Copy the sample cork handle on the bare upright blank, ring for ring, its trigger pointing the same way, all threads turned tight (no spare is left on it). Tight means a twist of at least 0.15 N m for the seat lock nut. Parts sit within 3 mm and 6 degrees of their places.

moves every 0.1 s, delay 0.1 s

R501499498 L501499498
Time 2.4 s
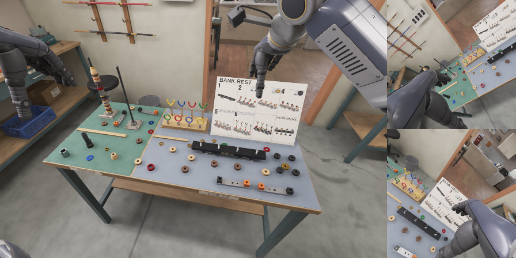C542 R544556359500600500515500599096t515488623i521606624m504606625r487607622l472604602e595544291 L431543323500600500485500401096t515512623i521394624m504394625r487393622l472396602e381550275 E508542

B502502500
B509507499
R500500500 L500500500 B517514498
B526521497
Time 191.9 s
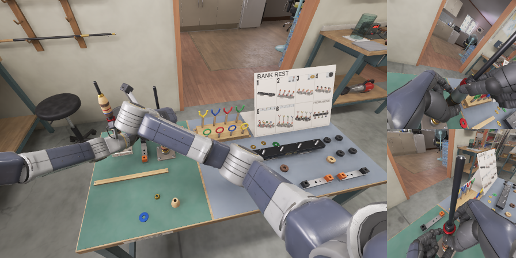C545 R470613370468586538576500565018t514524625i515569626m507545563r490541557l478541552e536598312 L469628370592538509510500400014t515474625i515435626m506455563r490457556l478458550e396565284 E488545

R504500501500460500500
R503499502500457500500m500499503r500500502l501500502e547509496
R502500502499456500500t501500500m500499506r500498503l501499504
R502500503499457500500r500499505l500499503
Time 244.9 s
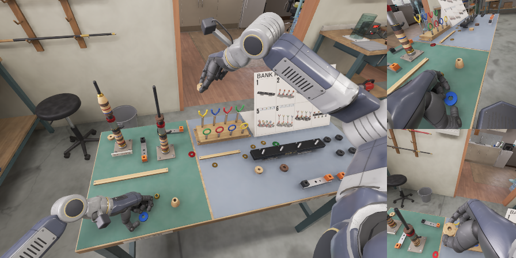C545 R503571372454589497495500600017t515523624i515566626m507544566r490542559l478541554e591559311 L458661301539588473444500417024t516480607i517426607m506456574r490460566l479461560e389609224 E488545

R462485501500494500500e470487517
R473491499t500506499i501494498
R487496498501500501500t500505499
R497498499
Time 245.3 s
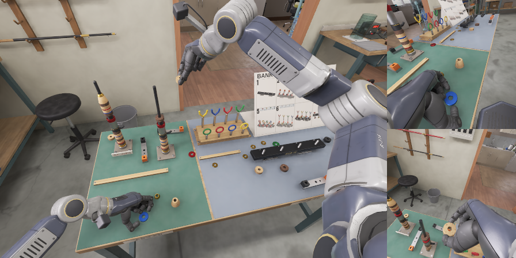C545 R490567373454589495489500599017t515523624i515566625m507544566r490542559l478541554e582555317 L458660301539588473444500417024t516480607i517426607m506456574r490460566l479461560e390609224 E488545

hold
Ri501495499
hold
hold
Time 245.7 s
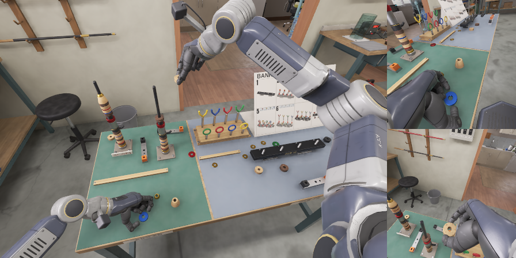C545 R490567373453588495489500599017t515523624i515565625m507544566r490542559l478541554e581555317 L458660301539588473444500417024t516480607i517426607m506456574r490460566l479461560e389609224 E488545

R501500498
hold
hold
hold
Lt500495499i500504500
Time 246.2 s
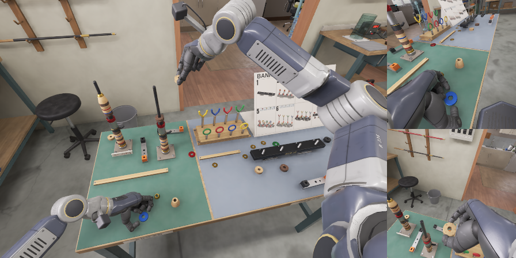C545 R491567373453588495489500599017t515523624i515566625m507544566r490542559l478541554e582556317 L458660301539588473444500417024t516480607i517426607m506456574r490460566l479461560e389609224 E488545

Li501505500
Lt501495500
Li501505500
Li500505500
Lt500499500
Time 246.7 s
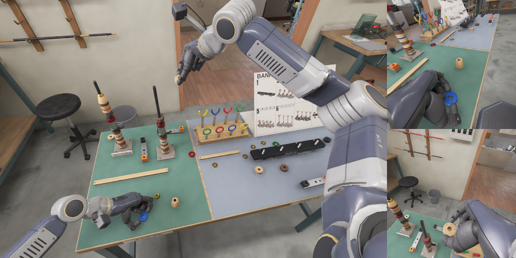C545 R491567373453588495489500599017t515523624i515566625m507544566r490542559l478541554e582556317 L458661301539588474444500417015t517475607i518432607m506456574r490460566l479461560e390609224 E488545

Lt500501500i500501500r500500499
Lt500498499i501502499m500500498r500500498l500500498
Lt500495498i501504498m500500497r500500497l501500497
Lm500500497r500500497
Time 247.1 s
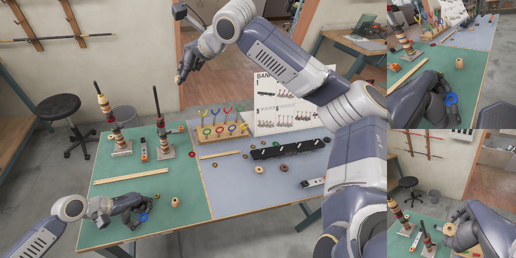C545 R491567373453588495489500599017t515523624i515566625m507544566r490542559l478541554e582555317 L458660301539588474444500417015t517475607i518433608m506456573r490460565l479461558e389609224 E488545

Lt500493498i501507498m500500497r500500497l501499497
Lm500500497r500500497
Lm500500497r500500497l501500498
Lm500500497r500500497l500500498
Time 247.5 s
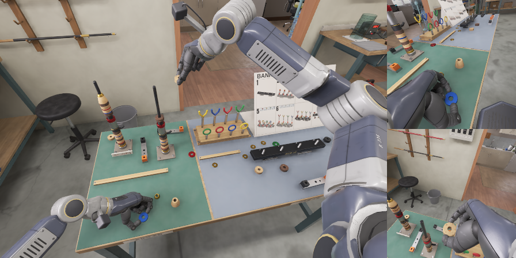C545 R491567373453588495489500599017t515523624i515566625m507544566r490542559l478541554e582556317 L458660301539588474444500417015t517475607i518433608m506456569r490460561l479460555e389609224 E488545

hold
Li501507497m500500497r500499497l500500498
hold
Lm500500497l500499498
hold
Lm500499498r499499499
hold
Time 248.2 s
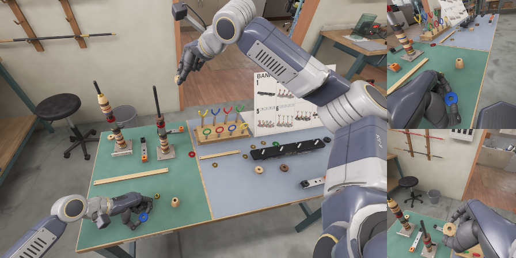C545 R490567373453588495489500599017t515523624i515566625m507544566r490542559l478541554e582556317 L458660301539588474444500417016t517475607i518433608m506455563r490458557l478459552e389609224 E488545

Lm500499499l500499499
Lr500499499
hold
L500498499e498497502
L500488500500499500500e495494502
L501474501500498500500e493492502
L500462507501495500500e491490506
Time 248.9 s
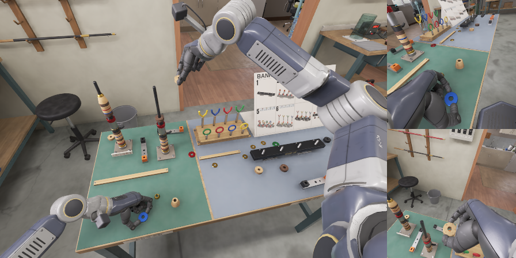C545 R491567373453588495489500599017t515523624i515566625m507544566r490542559l478541554e582556317 L458657301539588474445500416016t517475607i518433608m506455563r490458556l478458551e388607224 E488545

L500454514500491500500e490488512
R501499499 L501454522500490500500e490488521
L501457529500490500500e491487529
L501459533500490500500e493486534
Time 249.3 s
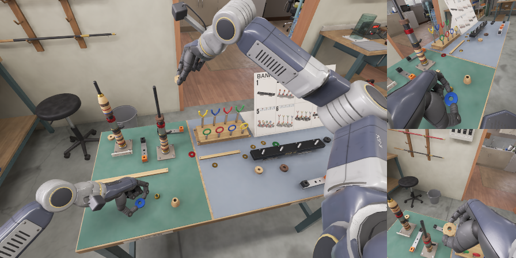C545 R491567373453588495489500599017t515523624i515566625m507544566r490542559l478541554e582556317 L458638309542588479456500410016t517475607i518433608m506455563r490458556l478458551e383601233 E488545

Rt501506499i500495499 L501460534500490499500e494484535
L501461534500490499500e495481535
L501461533501490500500e496478535
L501460533501489500500
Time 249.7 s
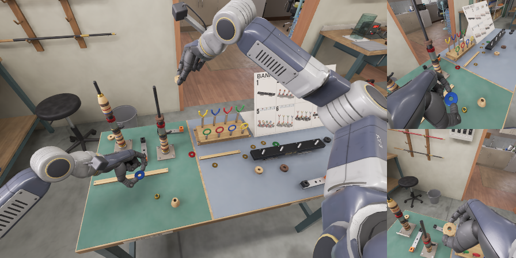C545 R491567373453588495489500599017t516523624i515566625m507544566r490542559l478541554e582556316 L459621325545588485470499405016t517475607i518433608m506455563r490458556l478458551e381593248 E488545

L501460533500489500500
L500461534500490500500
L501461534501490500500e504471532
L501460533501490500500e506468531
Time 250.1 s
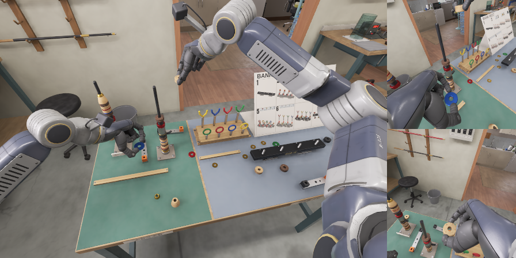C545 R491567373453588495489500599017t516523624i515566625m507544566r490542559l478541554e582556316 L459603340546588493485499401016t517475607i518433608m506455563r490458556l478458551e382581263 E488545

L501460533501490500500e509468530
L501460533500490500500
L501460534500490500500
L502461534501490500500
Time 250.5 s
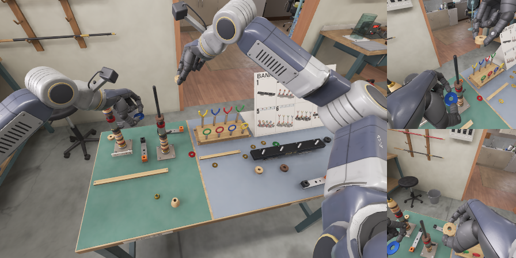C545 R491567373453588495489500599017t516523624i515566625m507544566r490542559l478541554e582555316 L460585356547588500500499400016t517475607i518433608m506455563r490458556l478458551e387567276 E488545

L504464531501492500500
L508472523500495500500
L511482515e516484516
L508491507e508490507
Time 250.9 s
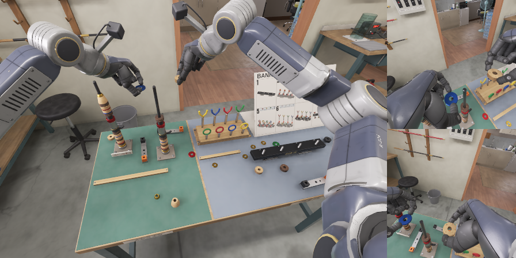C545 R491567373453588495489500599017t516523624i515566625m507544566r490542559l478541554e582556316 L463572369547588504510499401016t517475607i518433608m506455563r490458556l478458551e395558284 E488545

Le503497503
L500500498501500500500
hold
hold
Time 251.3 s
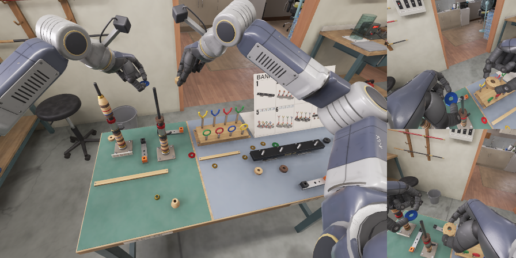C545 R491568373453588495489500599017t516523624i515566625m507544566r490542559l478541554e582556316 L464572370547588505510500401016t517475607i518433608m506455563r490458556l478458551e396559285 E488545

L505500499
L511500498
L514500498
L514500498
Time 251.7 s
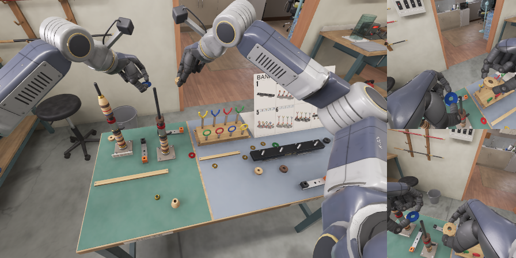C545 R491568373453588495489500599017t516523624i515566625m507544566r490542559l478541554e582556316 L467573369547588505510500401016t517475607i518433608m506455563r490458556l478458551e397558286 E488545

L511502499
L506504500
L502504500
L500504500
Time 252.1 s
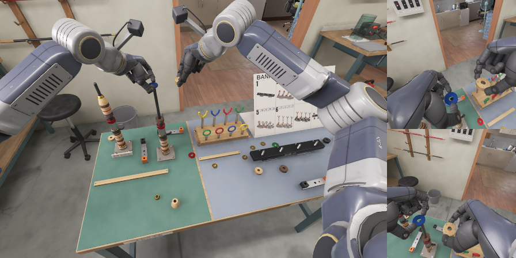C545 R491568373453588495489500599017t516523624i515566625m507544566r490542559l478541554e582556316 L471574370547588505510500401016t517475607i518433608m506455563r490458556l478458551e399559287 E488545

Rt499505499 L500504500
L500503501
L500503500
L500503499
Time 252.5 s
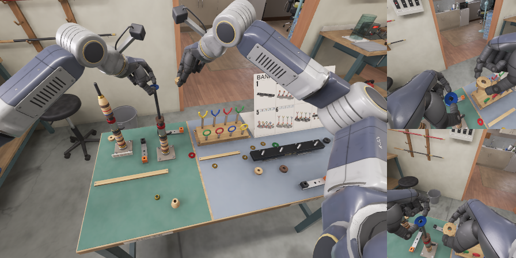C545 R491568373453588495489500599017t515523624i515566625m507544566r490542559l478541554e582556316 L471576370547588505510500401016t517475607i518433608m506455563r490458556l478458551e399560287 E488545

L500505499
L500506499
L500504498
hold
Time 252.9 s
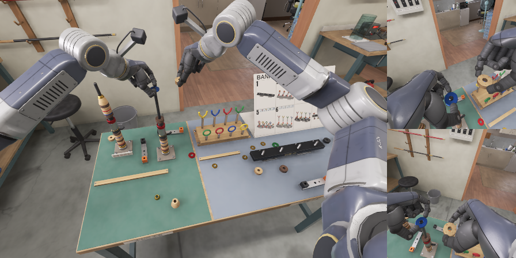C545 R491568373453588495489500599017t515523624i515566625m507544566r490542559l478541554e582556316 L471578370547588505510500401016t517475607i518433608m506455563r490458556l478458551e399562287 E488545

hold
hold
hold
L500508499e499502499
L500519499
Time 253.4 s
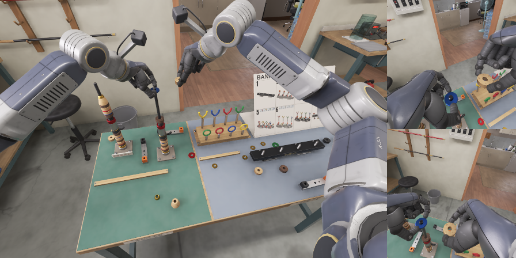C545 R491568373453588495489500599017t515523624i515566625m507544566r490542559l478541554e582556316 L471581371547588505510500401016t517475607i518433608m506455563r490458556l478458551e398562287 E488545

L500530499
L500538499
L499542499e498522495
L500541498e499520495
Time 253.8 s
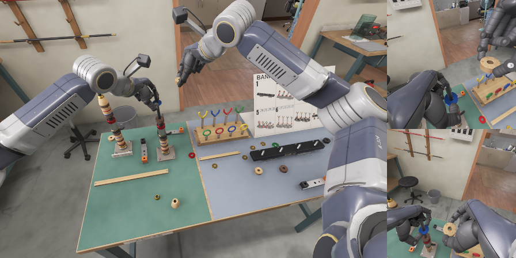C545 R491568373453588495489500599017t515523624i515566625m507544566r490542559l478541554e582556316 L471596371547588505510500401016t517475607i518433608m506455563r490458556l478458551e397570285 E488545

L500533498
L500525499
L500516499
L500507499t500495497i500505498r500499500
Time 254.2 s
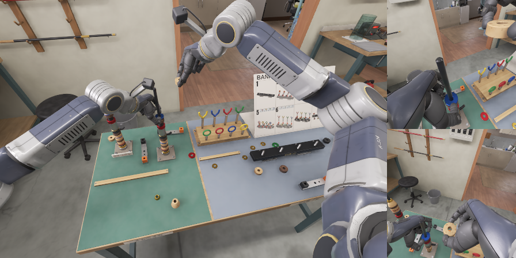C545 R491568373453588495489500599017t515523624i515566625m507544566r490542559l478541554e582556316 L471608371547588505510500401016t517475607i518433608m506455563r490458556l478458551e397577283 E488545

L500502499t500497498i500503499m500500501l501500501
Rt501505499 Lm500501502r500500502l501501502
Lm500501503
Li501505498r500501502
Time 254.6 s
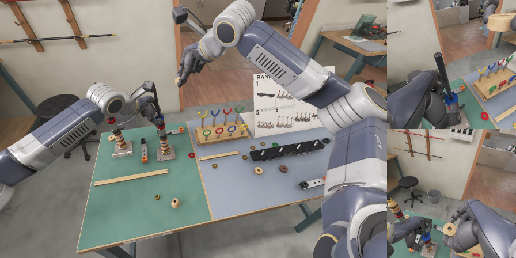C545 R491568373453588495489500599017t515523624i515566625m507544566r490542559l478541554e582556316 L471608371547588505510500401015t518475607i517433608m506456565r490458558l479459553e397578283 E488545

Lt500497499m500500501
Lt500499502i499501505
Lt500508512i497488515m500500502r500500501
Lt497522517i497471517m500501505r500501503l500500502
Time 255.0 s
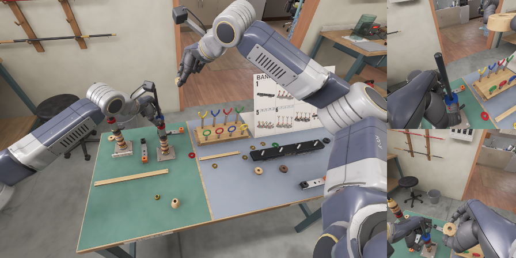C545 R491568373453588495489500599017t515523624i515566625m507544566r490542559l478541554e582556316 L471608371547588505510500401022t518479614i515426619m506456567r490458559l479459553e397578283 E488545

Lt498533514i499464509m500501507r500503504l500500503
Lt499525506m500500506r500503504l500501503
L500499498t500516499r500501503
Lt499507498r500500502l500500502
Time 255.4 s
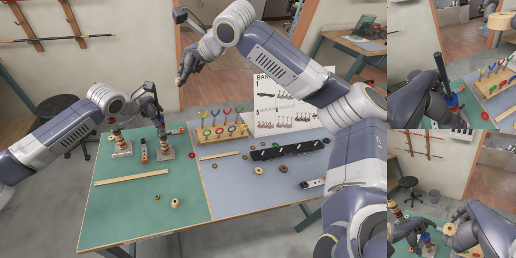C545 R491568373453588495489500599017t515523624i515566625m507544566r490542559l478541554e582556316 L471608370547588505510500401068t516509624i515395624m506456574r490461564l478460556e397578283 E488545

Li500499500m500500501l500500502
R498499498 L498499498t499493501i500504501r500499502l500501503
R490500498 L487497496t500484501i500512501
R480500497 L476497491t500485501i500512501e486499487
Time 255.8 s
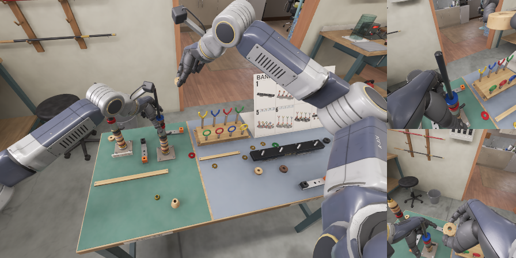C545 R489569372453588495489500599017t515523624i515566625m507544566r490542559l478541554e580556317 L468608370547588505510500401060t515504625i515401626m506456574r490460565l478461559e396578282 E488545

R469500495 L473504476500499500500t500489500i500509500
R462500494 L478514462500498500500t500490500i500510500
R465499495e471492509 L490523454500498500500t500493500i500511500
R473500496 L502527453500498500500t500494500
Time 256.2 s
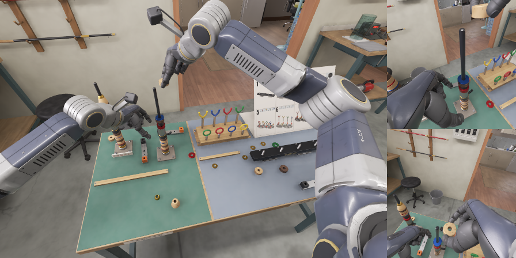C545 R475569371454588495489500599017t515523624i515566625m507544566r490542559l478541554e570554321 L460613356547588506513500401039t515490625i515415626m506456574r490460566l478461559e387583269 E488545

R485501497 L510529454t500495500i500501500m500500499e493523471
R494502499 L515530455499499500500t500499500i500501500m499500500e498524473
L519530456499498500500t500499500i500504500l501500500e503527476
L523530458500498500500t500501500i500501500e508529479
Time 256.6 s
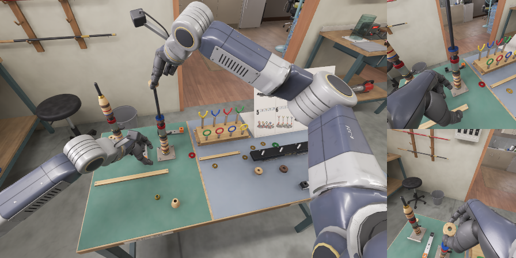C545 R470569371453588495489500599017t515523624i515566625m507544566r490542559l478541554e566553322 L466628334547588508516500401033t515487625i515420626m506457574r490460566l479461560e385595256 E488545

R501500498 L526529461500498501500e512530483
L529529463m501500500e517530485
L530530465499498500500e519529485
L529530468e519526486
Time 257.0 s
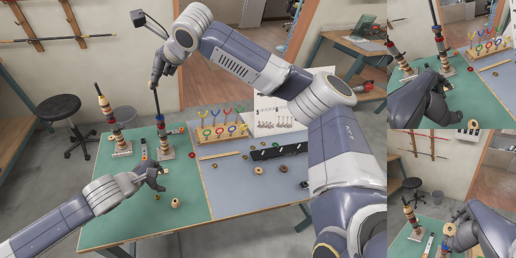C545 R470570371453588495489500599017t515523624i515566625m507544566r490542559l478541554e566553322 L478642319546588509519500402034t515487625i515419626m506456574r490460566l479461559e392609248 E488545

L522526476e515519489
L513521485e509511492
L506513493e504505496
Le501501499
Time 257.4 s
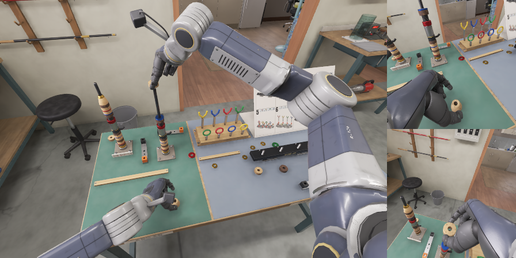C545 R470570371453588495489500599017t515523624i515566625m507544566r490542559l478541554e566553322 L483649313546588509519500402034t515487625i515419626m506456574r490460566l479461559e396614244 E488545

hold
hold
R501501499
R501503499
R500504499
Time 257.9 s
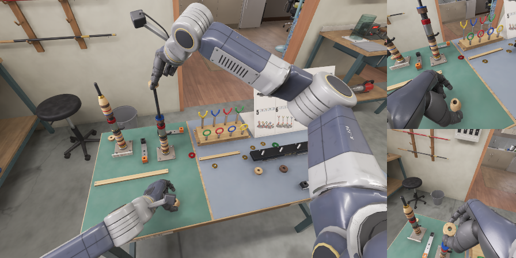C545 R470570371453588495489500599017t515523624i515566625m507544566r490542559l478541554e567554322 L483649313546588509519499402034t515487625i515419626m506456574r490460566l479461559e397614244 E488545

R500505499
R500507499
R501512499
R501523498
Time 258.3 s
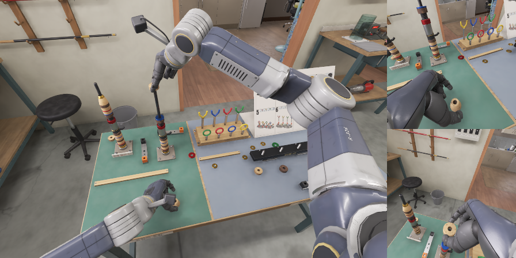C545 R470574371453588495489500599017t515523624i515566625m507544566r490542559l478541554e567556322 L483649313546588508519499402034t515487625i515419626m506456574r490460566l479461559e396614244 E488545

R500534499e505516499
R500544499
R501549499
R501545499
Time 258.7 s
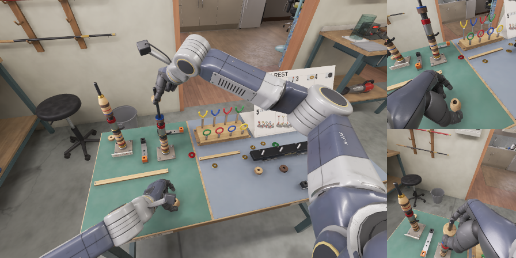C545 R470589371453588495489500599017t515523624i515566625m507544566r490542559l478541554e570566321 L483649313546588508519499402034t515487625i515419626m506456574r490460566l479461559e396614244 E488545

R501535499e502518497
R500521498
R501509498
R501502499
